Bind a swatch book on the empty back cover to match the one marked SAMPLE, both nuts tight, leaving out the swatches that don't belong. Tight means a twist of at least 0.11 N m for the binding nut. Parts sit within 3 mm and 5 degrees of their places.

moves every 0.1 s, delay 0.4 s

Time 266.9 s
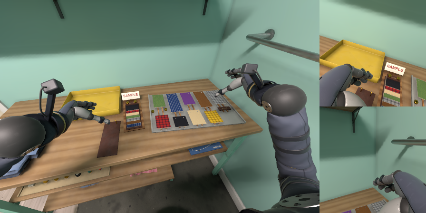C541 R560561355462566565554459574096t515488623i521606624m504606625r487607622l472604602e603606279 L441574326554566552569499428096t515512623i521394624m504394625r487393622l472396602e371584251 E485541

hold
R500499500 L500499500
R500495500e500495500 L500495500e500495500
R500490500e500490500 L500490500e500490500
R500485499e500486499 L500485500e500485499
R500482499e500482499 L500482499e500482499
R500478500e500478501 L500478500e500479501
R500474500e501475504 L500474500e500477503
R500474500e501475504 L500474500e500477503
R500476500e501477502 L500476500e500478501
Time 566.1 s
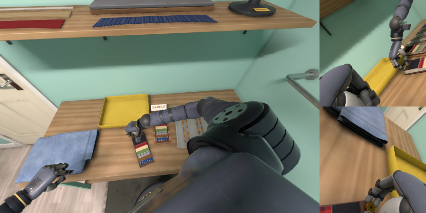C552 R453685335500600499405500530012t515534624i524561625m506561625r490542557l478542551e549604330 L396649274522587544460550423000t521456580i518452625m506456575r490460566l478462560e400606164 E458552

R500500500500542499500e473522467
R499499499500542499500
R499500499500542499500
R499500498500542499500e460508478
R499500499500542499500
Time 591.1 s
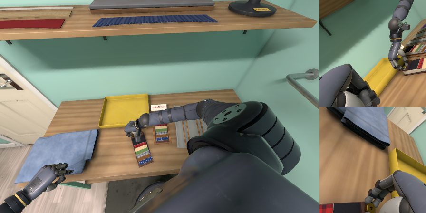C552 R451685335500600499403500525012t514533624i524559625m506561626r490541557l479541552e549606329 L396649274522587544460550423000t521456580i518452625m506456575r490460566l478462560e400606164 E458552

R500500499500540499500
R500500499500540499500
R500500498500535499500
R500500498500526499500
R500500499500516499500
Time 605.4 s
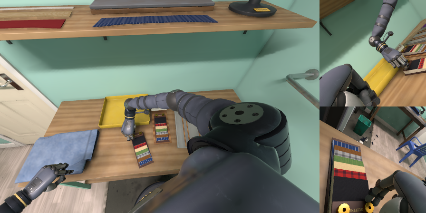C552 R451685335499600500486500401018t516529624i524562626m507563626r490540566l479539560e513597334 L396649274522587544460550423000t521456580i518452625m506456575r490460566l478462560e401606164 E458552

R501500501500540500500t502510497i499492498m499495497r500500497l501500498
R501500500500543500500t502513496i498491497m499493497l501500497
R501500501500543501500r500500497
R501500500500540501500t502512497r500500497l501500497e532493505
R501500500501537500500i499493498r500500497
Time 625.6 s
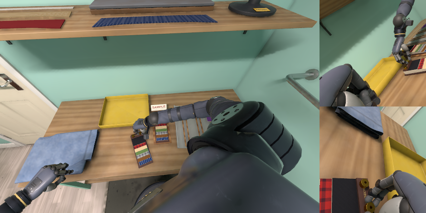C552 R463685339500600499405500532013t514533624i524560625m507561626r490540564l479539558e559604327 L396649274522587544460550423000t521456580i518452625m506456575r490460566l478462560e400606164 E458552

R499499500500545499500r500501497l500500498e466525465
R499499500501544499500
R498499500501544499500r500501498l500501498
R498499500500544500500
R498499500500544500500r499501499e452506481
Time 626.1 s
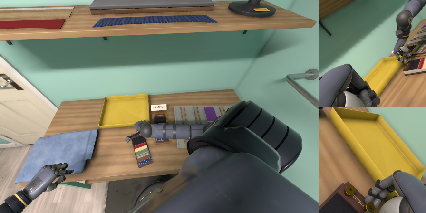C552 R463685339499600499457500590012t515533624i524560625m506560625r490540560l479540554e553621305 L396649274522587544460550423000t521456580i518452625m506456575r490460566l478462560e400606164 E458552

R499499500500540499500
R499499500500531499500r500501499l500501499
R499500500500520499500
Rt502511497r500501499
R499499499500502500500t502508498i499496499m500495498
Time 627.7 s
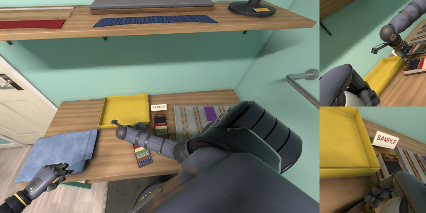C552 R463685339500600500557500582015t515531624i524561626m506561626r490542556l478542551e523629289 L396649274522587544460550423000t521456580i518452625m506456575r490460566l478462560e400606164 E458552

R501500500499449501500r500499504l501498503
R501500501499449500500m501501499r500500503l501498503
R501501501500449501500r500500502
R501501501499449501500t500505500i500495500m500495500r500500504l500500504e520461548
R501501501499452501500m500496500
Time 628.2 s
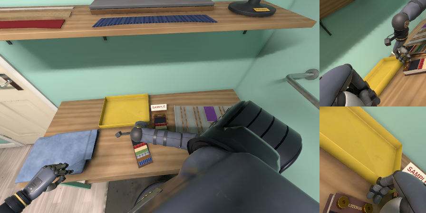C552 R463684339500600501481500598031t515524624i524570625m506570626r490540560l478540555e547625300 L396649274522587544460550423000t521456580i518452625m506456575r490460566l478462560e400606164 E458552

R501501502499456501500t500505500i500495500m500495500
R501502502499462501500t500504500i500494500m500495500
R500501503500469501500t500504500i500495500m500495500
R500500503500480500500t500504500i500494500m500495500
Rt500504500i500495500m500499500
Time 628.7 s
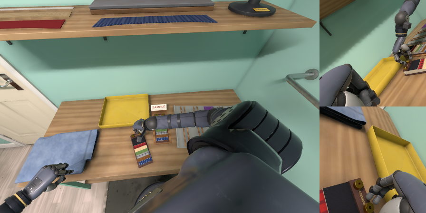C552 R463684339501600500410500544025t515527624i524566626m506567625r490540565l479539559e560608323 L395649274522587544460550423000t521456580i518452625m506456575r490460566l478462560e400606164 E458552

R501499501499505500500t500501500i499498500m500499500
R501500500499515500500t500505498i499496498m500498498r500500499l500500499
R501500499500525500500t501510497i498494497m500495498r500500497l501500497
R500500499500535500500t502513496i499493497m500494497
R499499500500541500500r500500497l501501497
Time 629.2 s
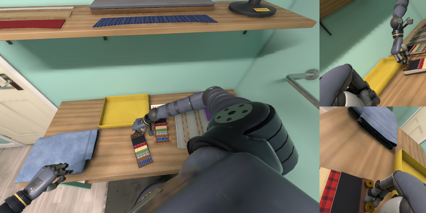C552 R463685339500600501400500499014t515532625i525560626m506561626r490540566l479539560e554594337 L396649274522587544460550423000t521456580i518452625m506456575r490460566l478462560e401606164 E458552

R499499500501544500500r500500497l501500497
R499499500501544500500r500500497l501500498e490535458
R499499500501544500500m499494498r500500497l500500498
R499499500501544500500
R499499500501544500500r500501497l500500498e467524465
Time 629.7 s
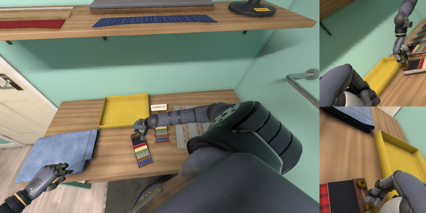C552 R463685339500600499411501546012t514533624i524559625m507561625r490540563l479539557e560608322 L396649274522587544460550423000t521456580i518452625m506456575r490460566l478462560e400606164 E458552

R499499500501544499500
R498499499500544499500l500501498
R498499499500544500500
R497499499500544500500t503512496i498493498r499501499e452506481
R497499499500539499500
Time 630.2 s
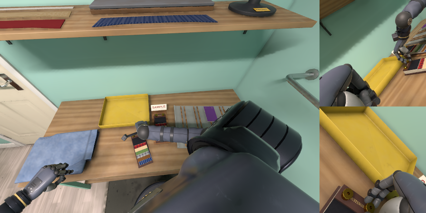C552 R463685339499600500472500596012t514533624i524559625m506560625r490540559l479539554e550624302 L396649274522587544460550423000t521456580i518452625m506456575r490460566l478462560e400606164 E458552

R498499499500530499500r500501499l500501499
R498499499500519499500
hold
R499499499500502500500t501507498i499494498m500497499r499502499l500501500
hold
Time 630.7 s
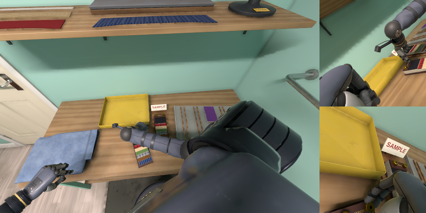C552 R463685339499600500548500588012t515533624i524560625m506560625r490541557l479540552e527629290 L396649274522587544460550423000t521456580i518452625m506456575r490460566l478462560e400606164 E458552

hold
R500499500t501504499i499497499m500498499r500499500
R500498500500497500500t500501500i499500500m500499500
R500498500500489500500t500499500i500502500m500501500l500499500
R500498500500478500500t500498500i500503500m500503500
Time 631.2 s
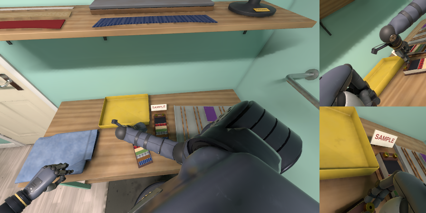C552 R463685339500600500562500578012t515533624i524560626m506561625r490543556l478542551e521629288 L396649274522587544460550423000t521456580i518452625m506456575r490460566l478462560e400606164 E458552

R501498500500465500500t500497500i500504500m500504500e539500514
R502498501500455500500t500492500i500509500m500508500r500499502l501500501
R502498500500450500500t500494500r500499503l501500503
R501498500499449501500t500495500i500505500r500499507l501499503e551483532
R501500500499449501500r500499506l501498505
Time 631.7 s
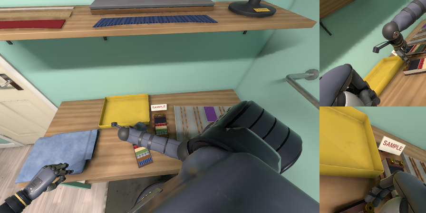C552 R463684339500600500543500590017t515531624i524562626m506563625r490542556l477541551e526629289 L396649274522587544460550423000t521456580i518452625m506456575r490460566l478462560e400606164 E458552

R501501501500449501500r500500503l500499503
R500501500500449501500r500500502l500500503e530466545
R500501500499449500500t500504500i500495500m501496500r500500503l500500503
R501501502499452500500t500505500i500494500m501495500l501499503
R501501502499456501500i500493500m500495500
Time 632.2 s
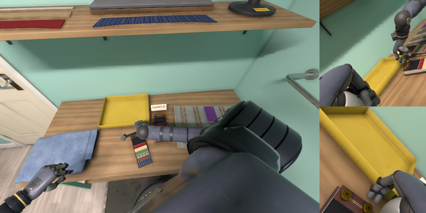C552 R463684339501600500455500589032t515524624i524571626m506570625r490540563l479540556e551623304 L396649274522587544460550423000t521456580i518452625m506456575r490460566l478462560e400606164 E458552

R501501502499462501500t500504500i500493500m500495500
R500501503499469501500t500504500i500494500m500495500
R500500503500481501500t500504500i500494500m500495500
Rt500504500i499498499m500499499
R501500501499504500500t500501500i499497499m500499500
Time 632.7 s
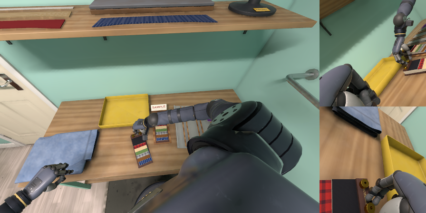C552 R463685339501600500403501522022t515528624i524564626m506565625r490540566l479539560e559604327 L396649274522587544460550423000t521456580i518452625m506456575r490460566l478462560e400606164 E458552

R501500500499514500500t500505498i499495498m500497498r500500499l500500499
R500500499500525500500t501509497i499491498m500494498r500500497l500500497
R500500499500535500500t501512496i498491497m499494497l501500497
R500499500500541500500t502512497i498493498r500500497
R500499500501543500500t503512497m499494498r500500497l501501497e499536458
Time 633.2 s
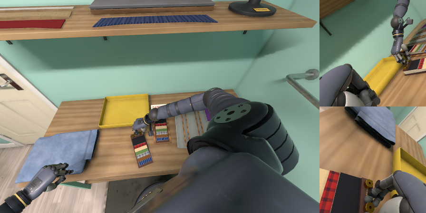C552 R463685340500600500400500505015t515531625i524560626m506561625r490540566l479539560e555595336 L396649274522587544460550423000t521456580i518452625m506456575r490460566l478462560e400606164 E458552

R500499501501544500500m500494498
R499499500501544500500r500500497l500500498
R499499500501544499500r500501497l500500498
R498499500500544499500e466525465
R498499499500544500500
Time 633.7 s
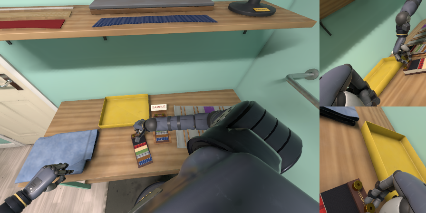C552 R463685339500600499425500566012t514532624i524558626m506560625r490540561l479539555e560612318 L396649274522587544460550423000t521456580i518452625m506456575r490460566l478462560e400606164 E458552

R498499499501544500500r500501498l500501499
R498500499500544499500e454511476
R498499499500544499500
R498499499500539499500r499501499l500501499
R497499499500530499500
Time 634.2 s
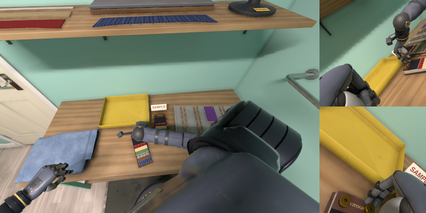C552 R463685340499600500495500600012t514532624i524558626m506560625r490541558l479540553e546626298 L396649274522587544460550423000t521456580i518452625m506456575r490460566l478462560e400606164 E458552

R498500499500519500500
R498499499500508500500
Rt502510497m500496498r500501499
Rt502508498i499494498m500496499
R499500500500500500500
